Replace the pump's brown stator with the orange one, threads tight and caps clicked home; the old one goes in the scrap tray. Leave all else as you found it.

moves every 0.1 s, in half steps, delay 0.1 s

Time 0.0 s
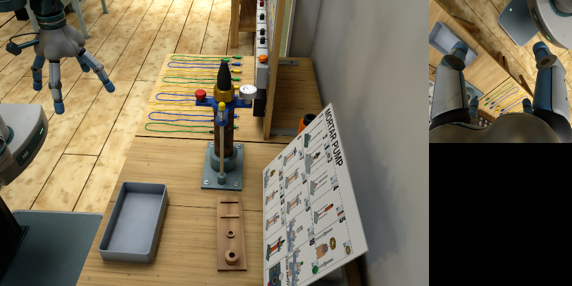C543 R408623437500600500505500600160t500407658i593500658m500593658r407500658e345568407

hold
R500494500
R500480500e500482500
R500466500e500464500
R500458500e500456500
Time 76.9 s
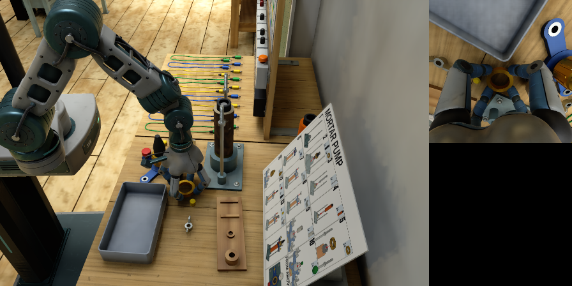C543 R475695416500600500533500594050t500464656i534500657m500534657r465500657e432573409

Rt500499500i501500500m500501500r499500500
Rt500497500i503500500m500503500r497500500
Rt500495500i505500500m500505500r495500500
Rt500491500i511500500m500511500r491500500
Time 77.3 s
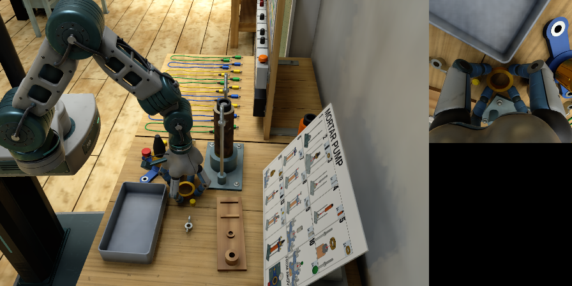C543 R475696416500600500533500594055t500462657i536500657m500536657r463500657e432574410

Rt500490500i512500500m500512500r490500500
Rt500491500i511500500m500511500r490500500
Ri508500500m500507500
Rt500500501i503500501m500502501r497500501
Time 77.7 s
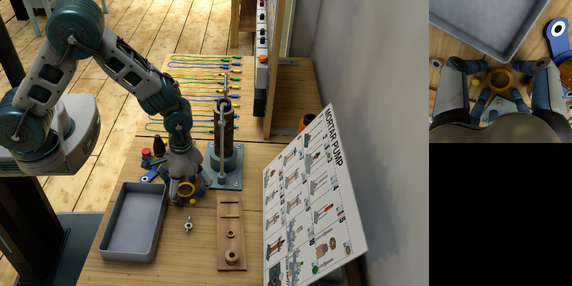C543 R475696416500600500533500594078t500451657i548500657m500548657r453500657e432574410

Rt500504500i492500499m500492499r507500499
Rt500510498i483500497m500484497r516500497
Rt500513497i479500495m500479495r521500495
R502498502t500512498i484500496m500484496r516500496
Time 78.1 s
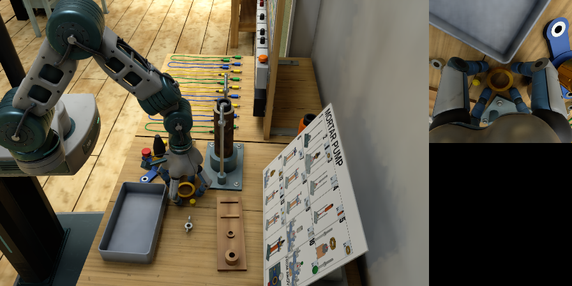C543 R475697416500600500533500594057t500460655i536500655m500535655r464500655e433574410

R500480500t500495502i510500503m500510503r489500503
R500458500t500491503i513500503m500515503r487500503
R500430502500506500500t500491502i514500503m500515503r486500503
R500408504500512500500t500497501i505500501m500505501r495500501
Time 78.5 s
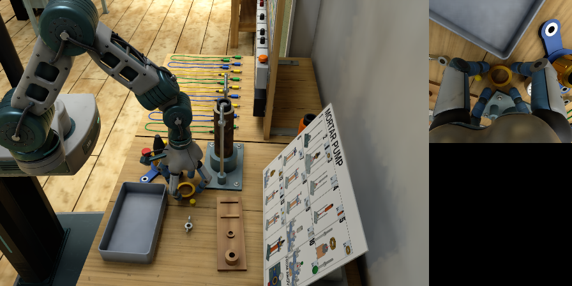C543 R475688416500600500535500594073t500454658i546500658m500546658r454500658e427569409

R497394510500518502500t500501500i499500500r501500500
R495390518500520502500t500501499i498500499r502500499
R492392532500520502500
R489396545500520502500
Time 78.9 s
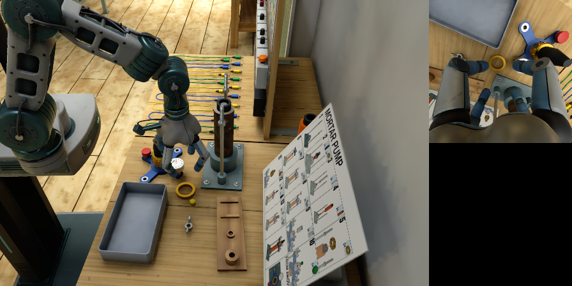C543 R475668419501600500546500589073t500454657i546500658m500547658r454500658e417563409

R486406559500520502500
R487416571500520502500
R499422574500520502500
R515428569500520502500
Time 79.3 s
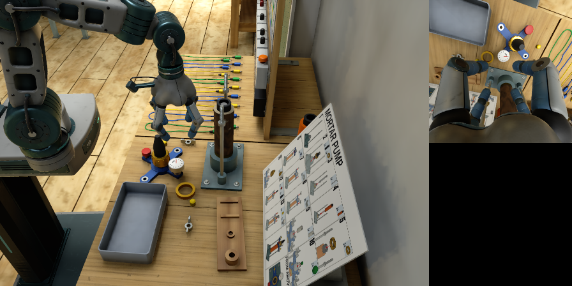C543 R472646434501600500560500580073t500454657i546500657m500547658r454500657e407559411

R542436555500518502500
R568442537500518502500
R591452520500520500500
R602464507500520500500e586524530
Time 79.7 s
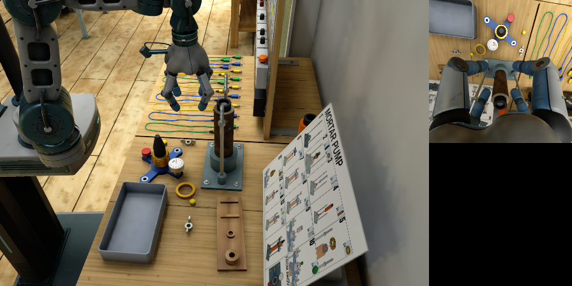C543 R485633442500600500570500571073t500454657i546500657m500547658r454500657e418560417

R596486501500516500500
R580512497500510500500
R552544502
R528572502500502498500
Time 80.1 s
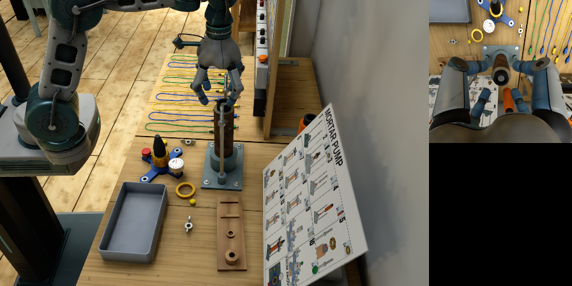C543 R502635442499600500576501565073t500454657i546500657m500547658r454500657e433566421

R510586499
R502584498
R500564500
R500538500
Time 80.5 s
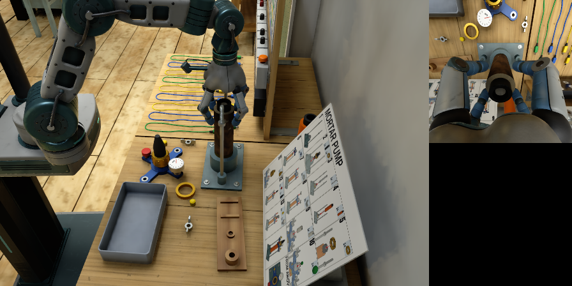C543 R503650442499600500576501565073t500454657i546500657m500547658r454500657e436568422

R500516500
hold
hold
Rt500504500i495500500m500494499r504500500
hold
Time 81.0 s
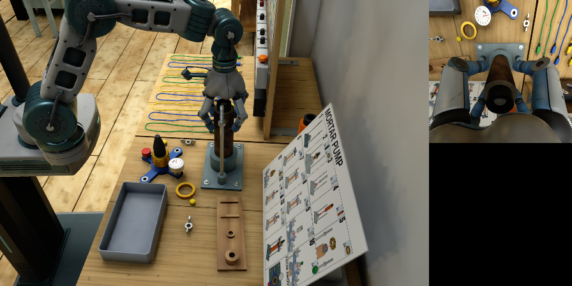C543 R503654442500600500576500565071t500455657i545500657m500545658r455500657e437568422

Rm500494499r505500500
Rt500504500i496500500m500495500r504500500
Ri496500500r504500500
Rt500504500i496500500m500496500r504500500
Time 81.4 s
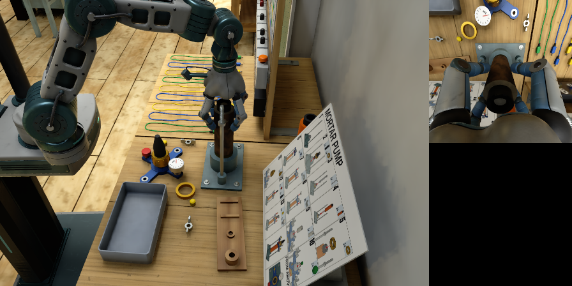C543 R503654442500600500576500565060t500460657i540500657m500539657r460500657e437568422

Rt500503500i496500500m500496500r504500500
Rt500503500i496500500m500496500r504500500
Rt500503500i496500500m500496500r504500500
Rt500504499i493500498m500493498r507500498
Rt500516494i474500489m500474489r526500489
R500502500t500527487i459500477m500459477r541500477
Rt500530485i455500472m500455472r545500473
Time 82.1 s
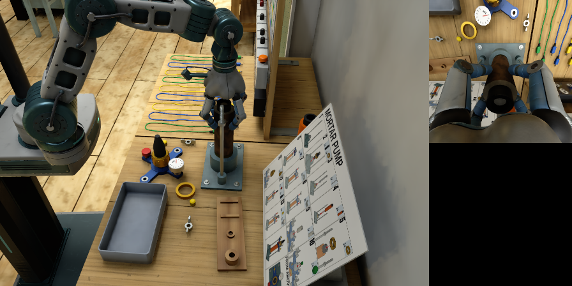C543 R503654442500600500576500565050t500465656i534500657m500534657r465500657e437568422

hold
Ri456500473
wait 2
R498492498
R500484500
R500460500
R500438500
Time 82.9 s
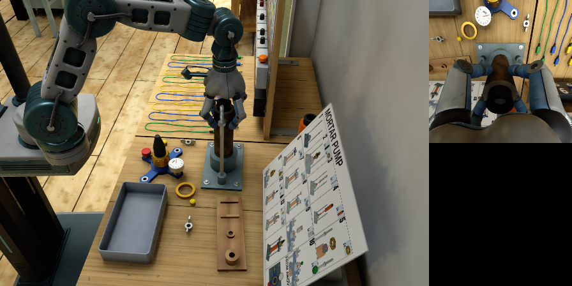C543 R503651442500600500576500565049t500465656i534500657m500533657r466500657e436568422

R498424500
R500412502
R500410502
R500414500
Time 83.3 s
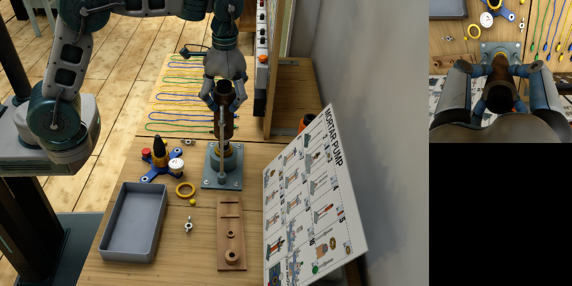C543 R503636442500600500576500565049t500465656i534500657m500533657r466500657e434566422

R500418500
R500418500
R500418500
R500422500e507492520
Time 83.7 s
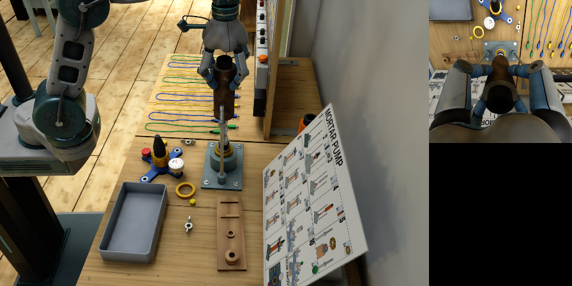C543 R503619442500600500576500565049t500465656i534500657m500533657r466500657e434564423

R500436502
R500452504
R498472500
hold
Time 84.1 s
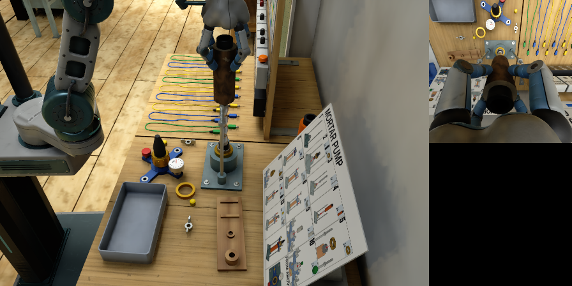C543 R503608442500600500576500565049t500465656i534500657m500533657r466500657e436563426

hold
hold
hold
hold
R484496493
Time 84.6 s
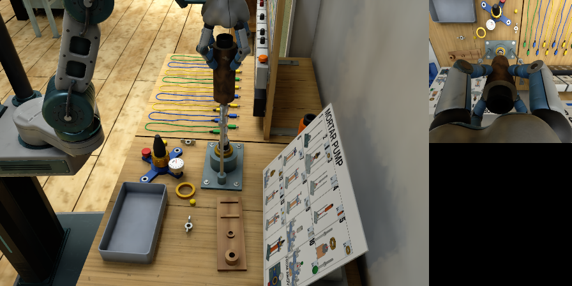C543 R503608442500600500576500565049t500465656i534500657m500533657r466500657e436563426

R467498486
R442500472
R424506461
R415514452
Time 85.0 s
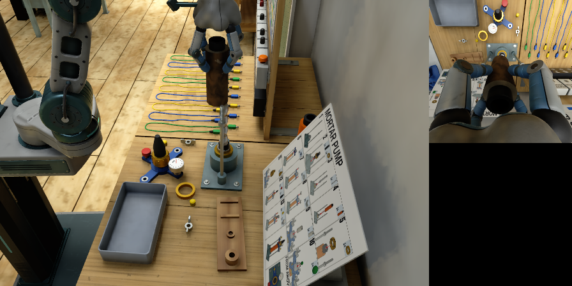C543 R495609438500600500576500565049t500465656i534500657m500533657r466500657e424560421

R413520446
R420528440
R424536439
R430542435
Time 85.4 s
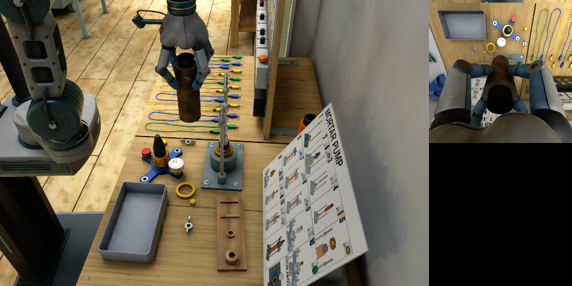C543 R479614428501600500576499565049t500465656i534500657m500533657r466500657e409558414

R436546434
R442550432
R446554432
R448554432
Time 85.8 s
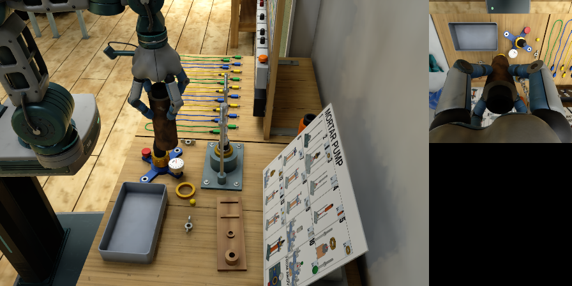C543 R465626414500600500576500565049t500465656i534500657m500533657r466500657e393559408

R450556432
R453556431
R453556431
R454554435
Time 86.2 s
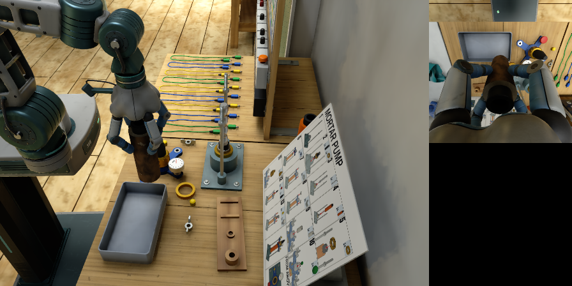C543 R455640399500600500576500565049t500465656i534500657m500533657r466500657e385559406

R458550441
R469538458
R482526475
R493510489
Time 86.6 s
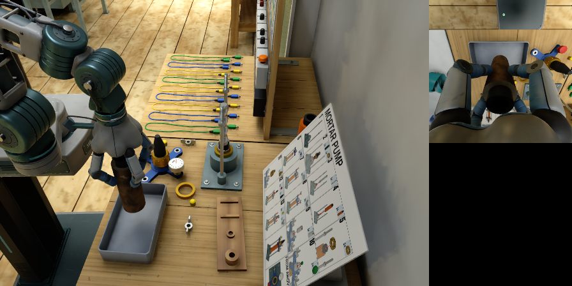C543 R446651387500600500576500565049t500465656i534500657m500533657r466500657e382559405

hold
R500494500
hold
R500496502502500500500
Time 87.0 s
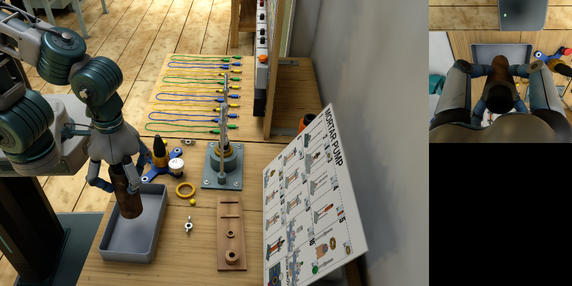C543 R445653385500600500576500565049t500465656i534500657m500533657r466500657e382558405

R500498504510500499500
R500502504520500497500t500529486i456499473r544499473
R500508504528500498500e522500471
R500512502534500498500
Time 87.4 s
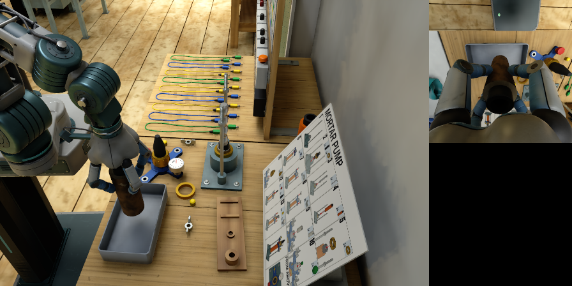C543 R445655387501599513576491564049t500465656i534500657m500533657r466500657e385558402

R498516500536500498500
R500518498536500496500i456499473r544499473
R500520496536500496500i456499473r544499473
R498522494536502496500i456499473r544499473
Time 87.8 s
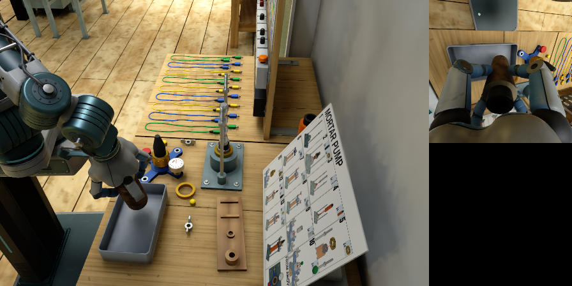C543 R446659387502594535576476560049t500465656i534500657m500533657r466500657e391559394

R496528494536502496500i456499473r544499473
R496530494536500496500i456499473r544499473
R498534494536500496500i456499473r544499473
R499536492536500496500i456499473r544499473
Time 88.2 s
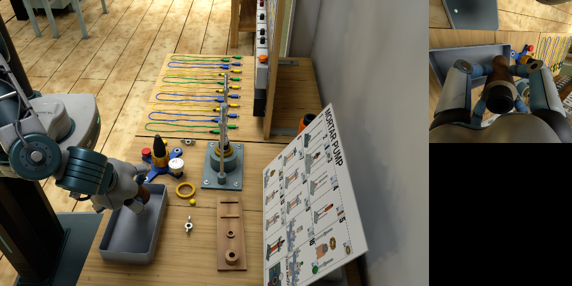C543 R445666386505579561575457550049t500465656i533500657m500533657r466500657e402568374

R499540492536500496500i456498473r544498473
R499542492536500496500i457498473r544498473
R499540492532500498500i457498473m500457473r544498473
R497532492526500498500i457498473r544498473
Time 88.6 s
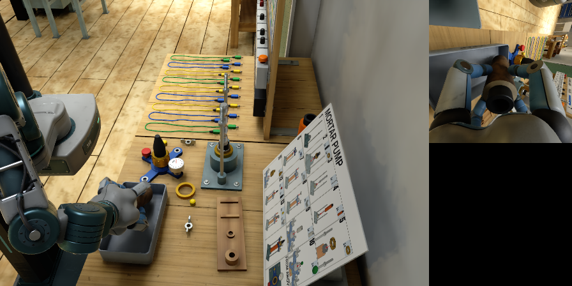C543 R445674385506563577574445539049t500465656i533500656m500533657r466500657e408580360

R498518496i457498474r544498473
Ri457498474r544498473
Ri457498473r544498473
Ri457498474r544498473
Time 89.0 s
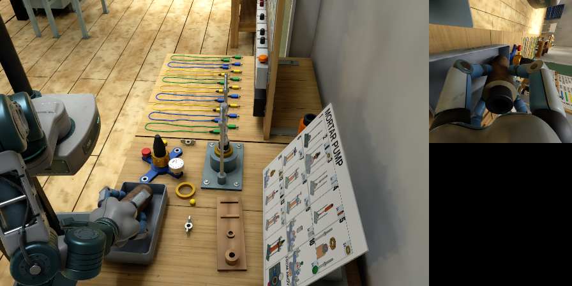C543 R445678384507556582574441534049t500465656i533500656m500533657r466500657e410590352

R500500500t500527488i459498476m500459476r542498476
R498504494490500501500t500521491i466498483m500467482r534498482
R499510488478500503500t500515495i475498489m500475488r526498488
R499516484468502502500t500510497i483497493m500483493r519497492
R499524482460502503500t500509497i487497495m500488496r515497494
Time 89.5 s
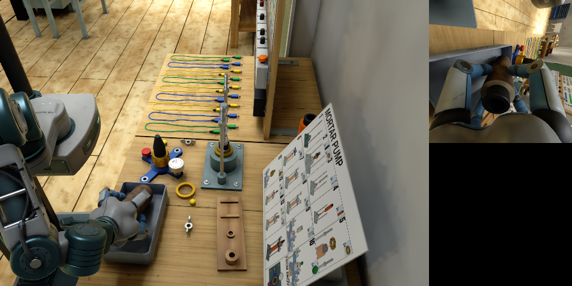C543 R445679383506563577574445539050t500463657i533500656m500532655r465500657e408585356

R499526484458500505500t500508498i491497498m500493499r514497495
R501526488456500505500t500508498i495497500m499496500r513497496
R501528490456500503500i498497501m499498501r514497496
R499530492454500503500t500510497i498496501m499499501r515496495
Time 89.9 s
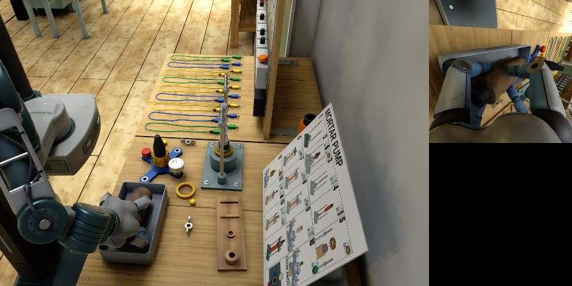C543 R445685379505581558575459551057t500458659i534500656m500533656r458500659e407576367

R500528494458500505500t500510497i496496500m498497500r514497495
R500528494464500504500t500507498i493498499m499494499r511498497
R500520494474500502500t500503499i494499499m500494499r504499499
Rt500501500i496500500m500495500r502500500
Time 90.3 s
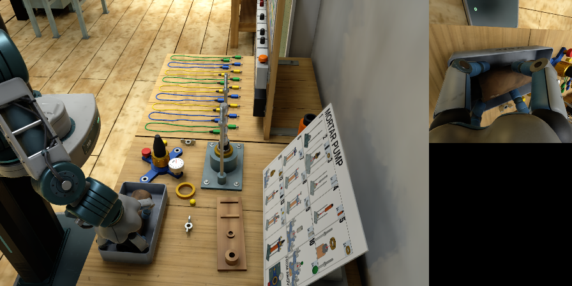C543 R444690378504591541576471558068t500456659i544500658m500543657r455500659e408573373

Rt500500499i498500499m500498499r501500499
Rt500498499i500500499m500500499r499500498
Rt500490499i510500500m500510500r490500498
Rt500490498i512500500m500511500r491500497
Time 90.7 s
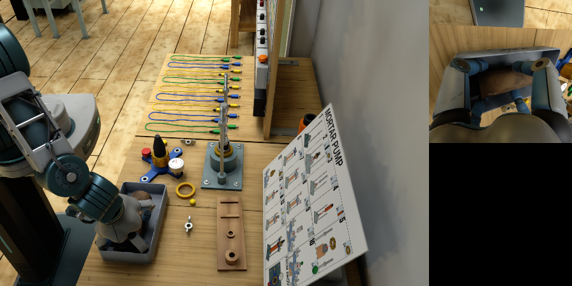C543 R444690377503593537576474560073t500452659i545500657m500545657r452500659e408571375

Rt500494498i511500500m500510500r494500498
Rt500497499i508500500m500503500r500500499
Ri503500500r501500500
Rt500503500i493500500m500493500r505500500
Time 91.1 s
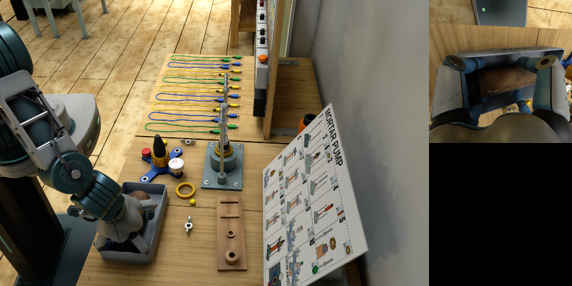C543 R445691377503594535576475561091t500445657i558500657m500555657r445500657e409571375

Rt500505500i490500500m500492500r506500500
hold
Rt500502500i497500500m500499500r501500500
Ri501500500m500502500r498500500
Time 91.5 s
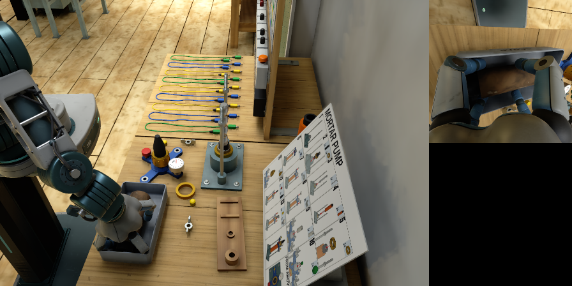C543 R444691377503594534576476560080t500449657i551500657m500548657r450500657e408571376

Rt500499500i501500500
hold
R502498500
R502484500
R500462500t500501500i499500500
R500434502t500499500i501500500m500504500r498500500
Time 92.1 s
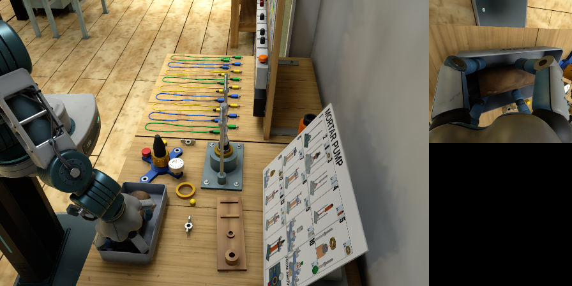C543 R444690377503594534576476560083t500447657i552500657m500550657r448500657e408571376

R500410502498500500500
R502398502494500502500
R506394504490500501500
R519396515490500499500e452478551
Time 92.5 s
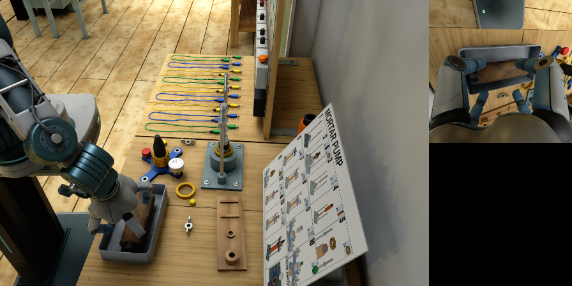C543 R445670377503595531576478561088t500447657i553500657m500553657r447500657e395561388

R532398526490500497500e463484544
R544404533490500495500
R553410540490500495500
R559416544490500493500
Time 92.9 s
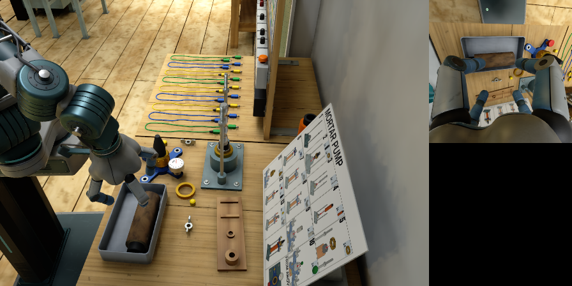C543 R451651382505597523576481562088t500447657i553500657m500553657r447500657e390559396

R561418546490500493500
R565422550490500493500
R571428553490502493500
R574438557491502491500
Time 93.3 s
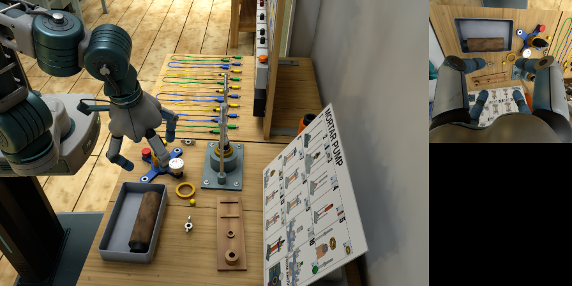C543 R463633391510598515575482563088t500447657i553500657m500553657r447500657e391558402

R578446559491500491500
R582456564493500491500
R586464566495500492500
R586474568495500492500
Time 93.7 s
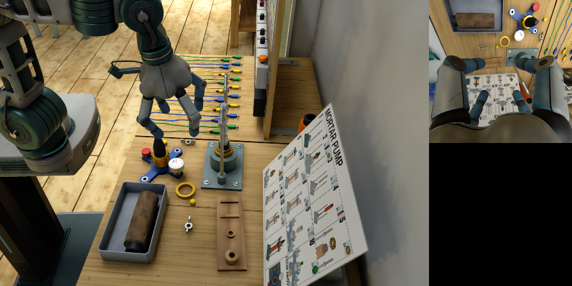C543 R480621403516598509575483564088t500447657i553500657m500553657r447500657e399558405

R586482568495500492500i501500500
R587488570495500492500
R587494570495502492500
R587498570493502489500
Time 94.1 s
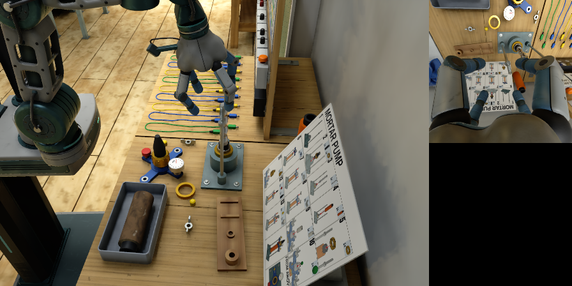C543 R498617418521598505574481565088t500447657i553500657m500553657r447500657e414559411

R588500568493500489500
R590504566495500490500
R592508562495502490500t500499500i501500500m500501500r499500500
R592514560493502489500
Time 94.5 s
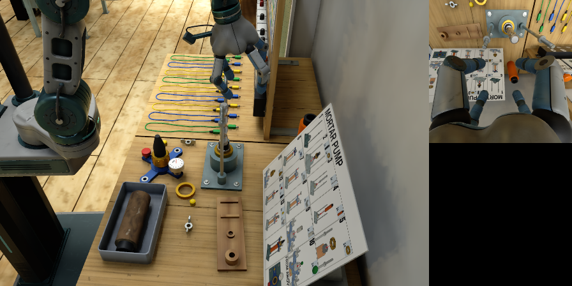C543 R517616432526596501573479565088t500447657i554500657m500553657r447500657e429561422

R594520557493500491500t500499500
R597530549
R598540539e591556548
R594552528e588564538
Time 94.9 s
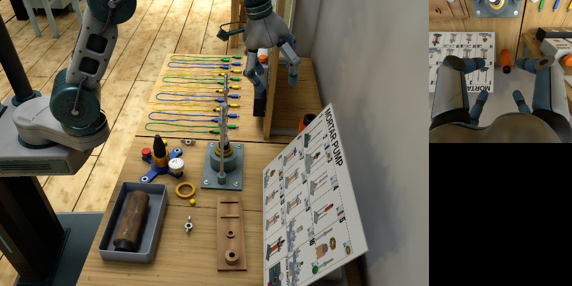C543 R537620444530595498573478565089t500446657i554500657m500554657r446500657e448568435

R589564520t500499500i501500500m500501500r499500500e582568534
R579574517e570568529
R569578517
R551570512498500496500
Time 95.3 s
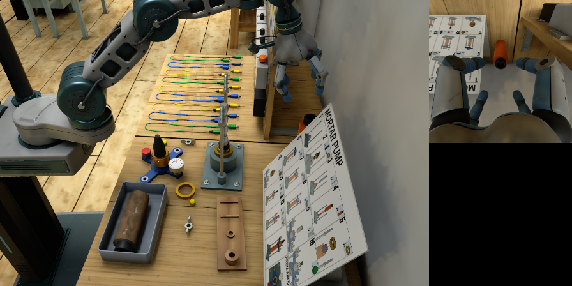C543 R556633450530595498573479565090t500445657i555500657m500555657r445500657e466583443

R536560508
R524546506498500498500
R518536503
R512522503
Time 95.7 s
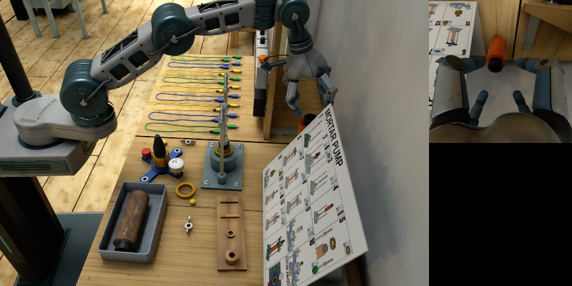C543 R565647452531595496573479565091t500445657i555500657m500555657r445500657e474593447

hold
hold
hold
R498512500
